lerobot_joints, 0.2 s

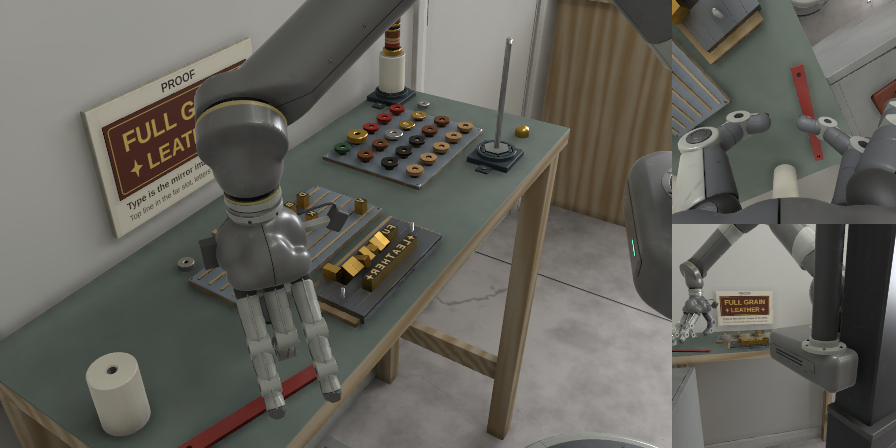R joints -13 39 21 91 -32 65 -103, 575 278 61, -4 -1 -100, -56 83 2, 31, tips 0 -29 158, 30 125 156, 0 26 160, -30 121 160. Torso joints 803. Base. Camera 333 833 631, 23 -79 -57, -97 -26 -3
{"j1.pos": -12.7, "j2.pos": 38.6, "j3.pos": 21.2, "j4.pos": 91.5, "j5.pos": -32.5, "j6.pos": 64.6, "j7.pos": -102.9, "grip.pos": 20, "thumb_x.pos": 0.0, "thumb_y.pos": -28.7, "thumb_z.pos": 158.0, "index_x.pos": 30.3, "index_y.pos": 125.0, "index_z.pos": 156.5, "middle_x.pos": 0.0, "middle_y.pos": 25.8, "middle_z.pos": 160.3, "ring_x.pos": -30.3, "ring_y.pos": 121.4, "ring_z.pos": 160.0, "t1.pos": 802.8, "forward.pos": 0.0, "left.pos": 0.0, "turn_left.pos": 0.0}

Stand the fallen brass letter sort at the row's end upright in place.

{"j1.pos": -10.3, "j2.pos": 37.7, "j3.pos": 18.5, "j4.pos": 90.6, "j5.pos": -30.4, "j6.pos": 71.0, "j7.pos": -98.5, "grip.pos": 20, "thumb_x.pos": 0.0, "thumb_y.pos": -28.6, "thumb_z.pos": 158.1, "index_x.pos": 30.3, "index_y.pos": 126.0, "index_z.pos": 156.3, "middle_x.pos": 0.0, "middle_y.pos": 25.9, "middle_z.pos": 160.3, "ring_x.pos": -30.3, "ring_y.pos": 126.4, "ring_z.pos": 155.9, "t1.pos": 802.8, "forward.pos": -0.1, "left.pos": 0.0, "turn_left.pos": 0.0}
